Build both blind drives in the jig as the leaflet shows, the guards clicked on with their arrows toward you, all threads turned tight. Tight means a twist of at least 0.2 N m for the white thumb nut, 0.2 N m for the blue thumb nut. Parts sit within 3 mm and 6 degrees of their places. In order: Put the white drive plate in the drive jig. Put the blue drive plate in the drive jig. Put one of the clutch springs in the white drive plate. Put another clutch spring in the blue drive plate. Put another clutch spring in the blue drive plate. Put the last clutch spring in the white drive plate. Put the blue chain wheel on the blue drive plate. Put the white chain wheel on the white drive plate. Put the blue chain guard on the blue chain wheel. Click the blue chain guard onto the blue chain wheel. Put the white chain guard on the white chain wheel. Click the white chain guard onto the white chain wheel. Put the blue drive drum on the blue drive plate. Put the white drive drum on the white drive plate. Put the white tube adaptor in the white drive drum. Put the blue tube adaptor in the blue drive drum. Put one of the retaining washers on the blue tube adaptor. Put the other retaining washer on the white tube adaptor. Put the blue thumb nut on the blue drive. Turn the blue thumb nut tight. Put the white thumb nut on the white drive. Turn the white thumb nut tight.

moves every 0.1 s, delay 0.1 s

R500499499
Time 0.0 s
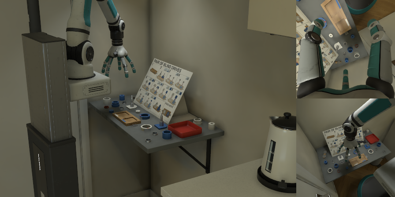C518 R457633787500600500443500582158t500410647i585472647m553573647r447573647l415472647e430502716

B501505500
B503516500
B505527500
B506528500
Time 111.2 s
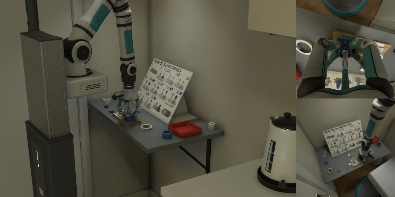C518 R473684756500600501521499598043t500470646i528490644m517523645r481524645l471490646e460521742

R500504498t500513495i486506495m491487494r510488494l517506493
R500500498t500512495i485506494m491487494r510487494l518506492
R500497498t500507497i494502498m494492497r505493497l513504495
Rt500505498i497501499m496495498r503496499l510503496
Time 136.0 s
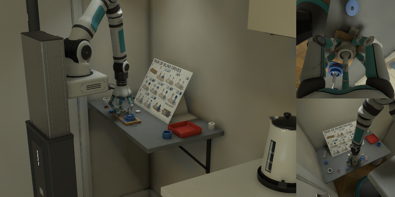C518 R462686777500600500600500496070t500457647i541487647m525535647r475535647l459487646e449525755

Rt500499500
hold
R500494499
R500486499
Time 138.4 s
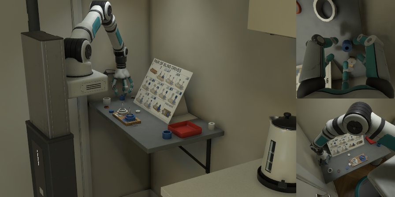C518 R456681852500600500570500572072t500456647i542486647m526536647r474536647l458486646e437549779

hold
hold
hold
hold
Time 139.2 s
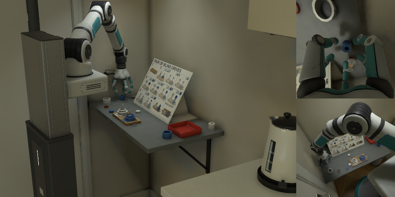C518 R456682852500600500570500571066t500459647i539487647m524533647r476533647l461487646e437550779

R500507499t500505500i494502500m497495500r504495500l504501500
R500508499t500505500i494502500m496495500r504495500l505501500
R499509499t500502499i498501499m498498499r502498499l501500499
R499510498t500509497i488504495m493490495r507490495l511504496
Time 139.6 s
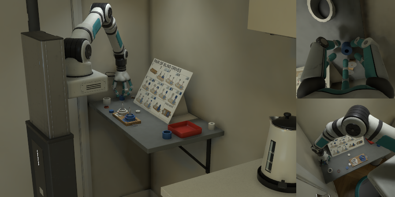C518 R456687852500600500570500571050t500467646i531490647m519527647r481527647l467489646e437553780

R500510498t500501500i499500500m499499500r501499500l501501500
R500508498i499500500m500499500r500499500
R500505499t500506498i492503497m495493497r505493497l508503497
R500503500t500499501i502499501m501502501r499502501l500500501
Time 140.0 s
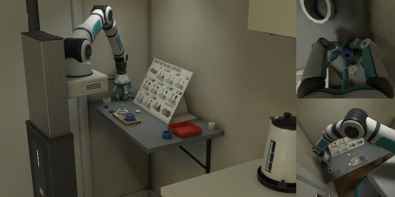C518 R456690852500600500570500571042t500470646i527491645m517523645r483523645l470490645e438556781

R500502499
hold
Rr498503501
hold
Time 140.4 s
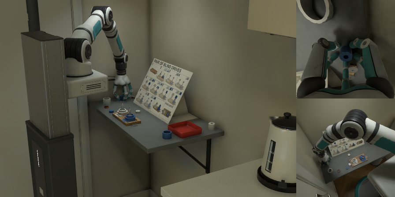C518 R456691852500600500570500571047t500468647i530490647m518525646r482525646l470490646e438556781

Ri501500500
Rt500503500i499501500m499499500r501499500l501500500
Rt500506500i495502500m497496500r503496500l504501500
hold
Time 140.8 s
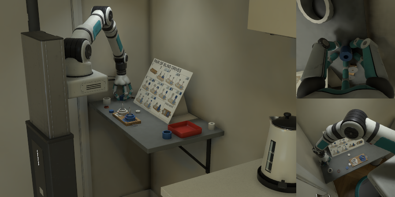C518 R456691852500600500570500571044t500471647i529491647m518525647r482525647l471491646e438556781

Rt500506500i495501500m497496500r503496500l504501500
Rt500506500i495502500m497496500r503496500l505501500
Rt500506500i495502500m497496500r503496500l504501500
Rt500506500i495502500m497496500r503496500l505502500
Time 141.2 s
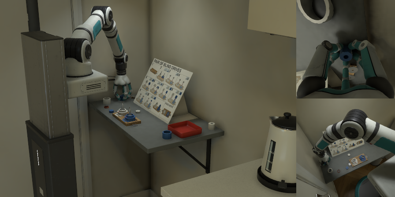C518 R456691852500600500570500571031t500478647i523493647m514520647r486520647l476492647e438556781

Rt500501499i497501500m500499500r500499500l505502500
Ri500500499l505502500
Rt500503499i498501499m499498499r501498499l501500500
Rt500509497i491503496m494492496r506492496l506502497
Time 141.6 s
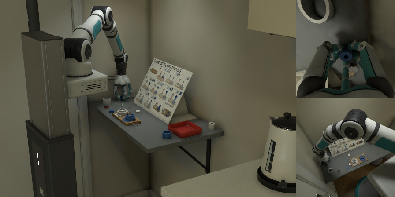C518 R456691852500600500570500571032t500478647i523493647m515520647r485520647l479493647e438556781

Rt500513494i483505492m490486492r510487492l512504492
Rt500515492i479506489m487482489r513483489l518506489
R500493499l517505490
R500485496t500514493i481506490l516505491
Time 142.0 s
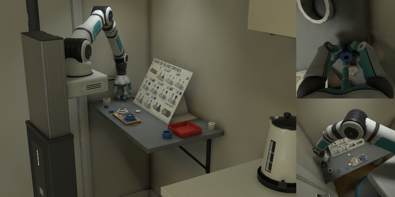C518 R456690852500600500570500571028t500481647i521494647m513520647r486519647l480494646e438556781

R502475485m488483489
R505470470
R508473455500499500500
R510481444
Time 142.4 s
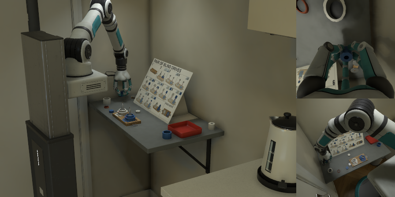C518 R458680841500600500570499572028t500481647i521494647m513520647r486519647l480494646e438542774

R511485440
R511486440
R510486440
R510486440r514485490
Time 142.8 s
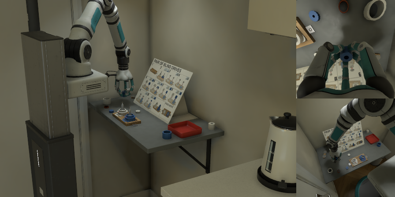C518 R463673812500600501569499572028t500481647i521494647m513520647r486519647l480494646e441527761

R511486440
R511487440
R511487440
R510486440
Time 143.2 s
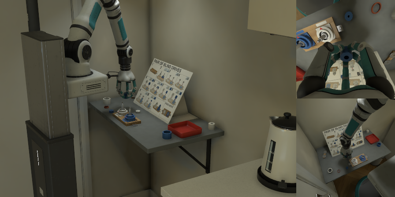C518 R468668787500600501569499572028t500481647i521494647m513519647r486519647l480494646e443516747

R510486440
R511487441
R510489445
R508492451
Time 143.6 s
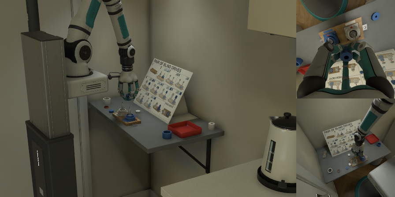C518 R472663766500600501569499572028t500481647i521494647m513519647r486519647l480494646e444508732

R506498467
R504503482
R502504492
R501502496
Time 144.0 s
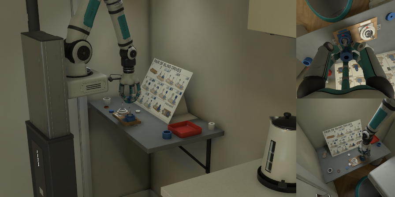C518 R473664756500600500569500572028t500481647i521494647m513519647r486519647l480494646e445507728

hold
hold
hold
hold
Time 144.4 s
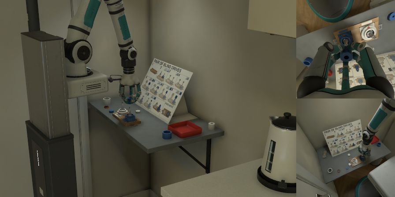C518 R473664756500600500569500572028t500481647i521494647m513519647r486519647l480494646e445507728

hold
Rt500513494m488482489r514486490l515505492
hold
hold
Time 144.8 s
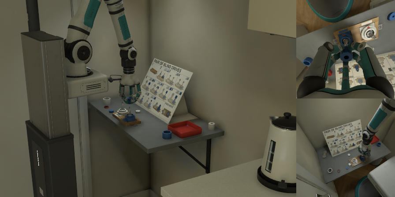C518 R473664756500600500569500572028t500480647i521493647m514519647r487519647l480494646e445507728

R498508497
R498517497i481507489r514485490
R498519498
R500515499
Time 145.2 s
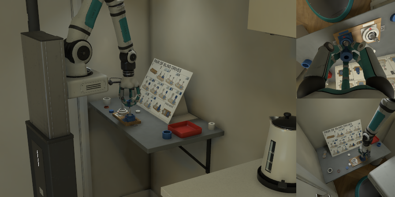C518 R473670755500600500569500572028t500480647i521494647m514519647r487519647l480494646e449510732

R500512498
R500510498
R499511498
R499514499
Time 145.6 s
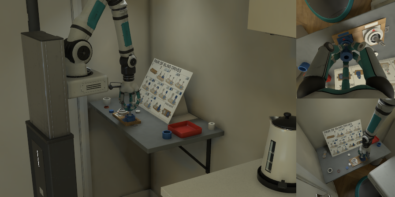C518 R473675755500600500569500572028t500480647i521494647m514519647r487519647l481494646e453514736

R500514499
R500512498
R499506498
Rt501513493i481508489m487483488
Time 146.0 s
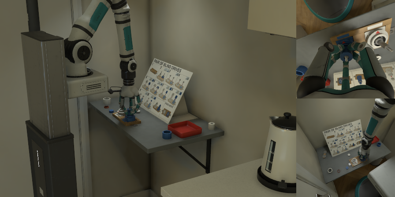C518 R473680755500600500569500572028t500481647i521494647m514519647r487519647l480494646e457518740

hold
hold
Rt500507497i490504495m493491495r507492495l508502496
Rt500499500i500499500m500499500r500499500l501500500
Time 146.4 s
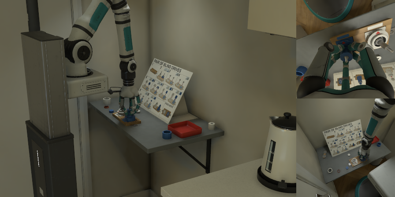C518 R473680755500600500569500572029t500481647i521494647m514520647r487520647l480494646e457518740

Rm501500500r500501500l499500500
R500500499t500499500i501499500m501500500
Rt500499500r500500499l499500500
Rt500499500i501500500m500500499r500501500
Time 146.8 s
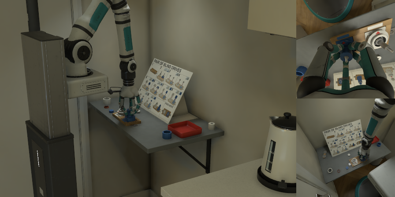C518 R473680755500600500569500572033t500479647i523493647m515521647r486521647l479494646e457518740

Rt500495499i504499499m502504499r497504499l495498499
Rt500490499i508497499m505507499r495507499l491497500
Rm506507500r494507500l491496501
Ri505498500m503504500r497504500l494498501
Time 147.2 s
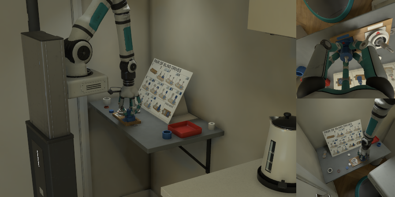C518 R473680755500600500569500572047t500470646i529491646m519526646r482526646l472491646e457518740

Rm501500500r499500500
Rm499498500r501498500
R500496498
R500491498m499499500
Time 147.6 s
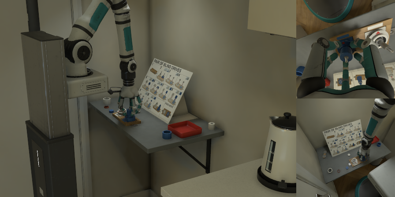C518 R473680755500600500569500572048t500468646i531490646m519526647r481526646l469490647e457518739

R501479498500499500500
R503463497
R516461493501495499500
R536473485501487497500
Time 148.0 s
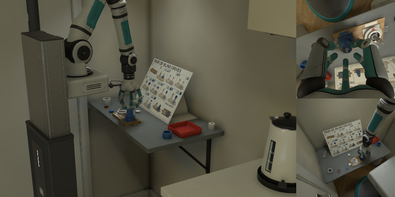C518 R476667754501600501567499574048t500468646i531490646m519526647r481526646l469490647e449509729

R552490479500482495500
R558502478500481494500
R559508477500481494500
R559509477499481494500
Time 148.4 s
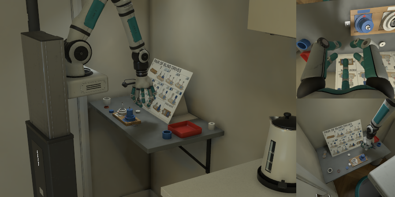C518 R499666745508600503544494589048t500468646i531490646m519526647r481526646l469490647e457511723

R558509477499481494500
R558509478499481494500
R560509480498481494500
R561509483498482493500
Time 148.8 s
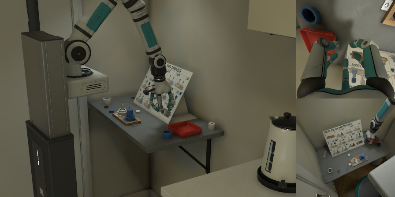C518 R524670737515599504517493598048t500468646i531490646m519526647r481526646l469490647e470518719

R561508487498484494500
R561507490498485494500
R562507493498486495500
R562507495498487495500
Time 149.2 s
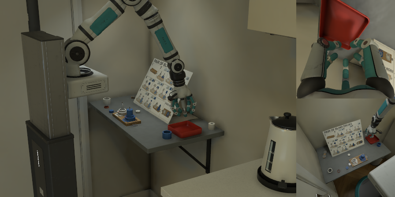C518 R554674732521598506491496600048t500468646i531490646m519526647r481526646l469490647e482528716

R559507497498488495500
R554508498498489495500
R541508498498491496500
R524508498499495497500
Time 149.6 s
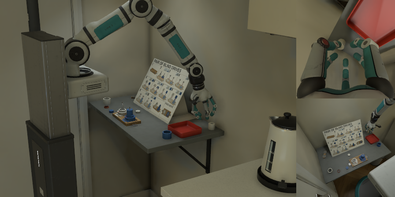C518 R574677731525597506477499597048t500468646i531490646m519526647r481526646l469490647e491540715

R510506499500498498500
R503503500
R501501500
hold
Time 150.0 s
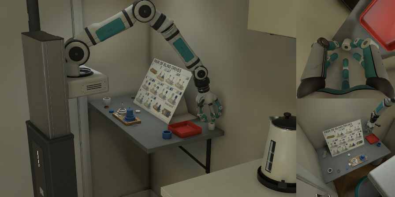C518 R577679731526596507476500597048t500468646i531490646m519526647r481526646l469490647e493543714

hold
hold
hold
hold
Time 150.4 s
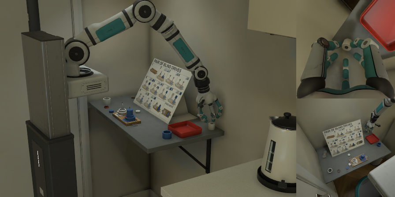C518 R577679731527596507476500597048t500468646i531490646m519526647r481526646l469490647e493543714

hold
hold
hold
hold
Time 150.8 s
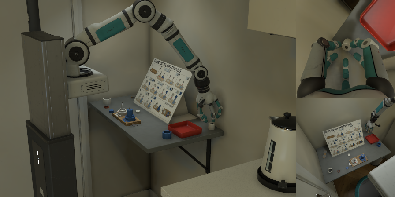C518 R577679731527596507476500597048t500468646i531490646m519526647r481526646l469490647e493543714

R499499500
hold
hold
R499499500
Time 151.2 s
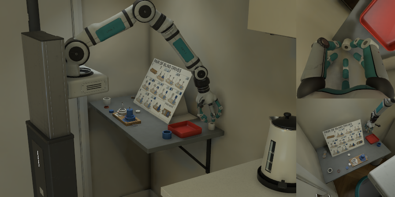C518 R577679731527596507476500597048t500468646i531490646m519526647r481526646l469490647e493543714

hold
R499500500
R499505500
R499512501
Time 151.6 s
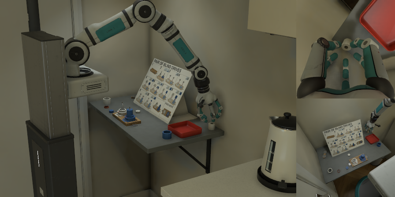C518 R577680731527596507476500597048t500468646i531490646m519526647r481526646l469490647e493544715

R499518501500501500500
R499520500
R499516499
R499510499
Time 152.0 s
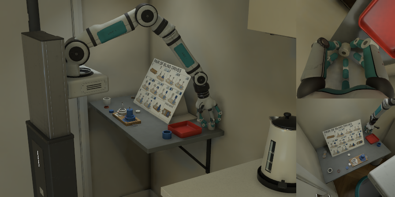C518 R577689731526596506476500597048t500468646i531490646m519526647r481526646l469490647e496549715

R499504499
hold
R499499500
hold
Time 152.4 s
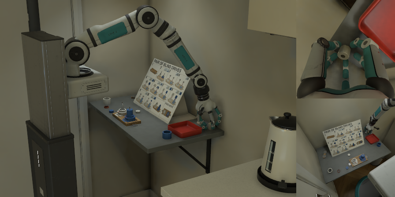C518 R577689731527596506477500597048t500468646i531490646m519526647r481526646l469490647e496550715

Rt500501500i499500500m499499500r501499500l502500500
Rt500504500i496501500m497496500r503496500l505501500
hold
Rt500504500i496501500m497496500r503496500l505502500
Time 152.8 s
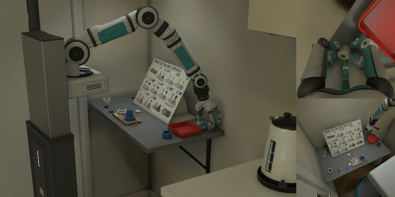C518 R577689731527596506477500597042t500471646i528491646m517523647r483523646l472491647e496550715

Rt500504500i496501500m497496500r503496500l505502500
Rt500504500i496501500m497496500r503496500l505502500
Rt500504500i496501500m497496500r503496500l505502500
Rt500504500i496501500m497496500r503496500l505502500
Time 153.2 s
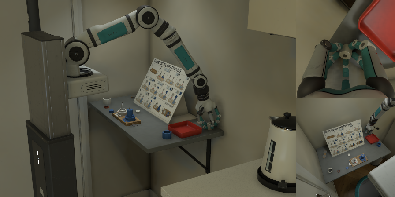C518 R577689731527596506477500597032t500476646i524492646m514520647r486519647l477493647e496550715

Rt500504500i501500500m500500499r500500499l501500499
Rt500502499i497501499m497496498r502496498l505502498
Rt500506497i490503495m493490494r507491494l512504494
Rt500510494i483505491m489485490r511485491l518506490
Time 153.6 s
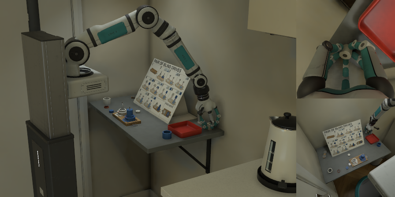C518 R577689731527596506477500597030t500477646i523492646m514519647r487519646l478493647e496550715

R499498499t500512494i482506491m488484490r511484491l519506490
R499491499r510485491
R498483500
R487472500500501500500l517507490
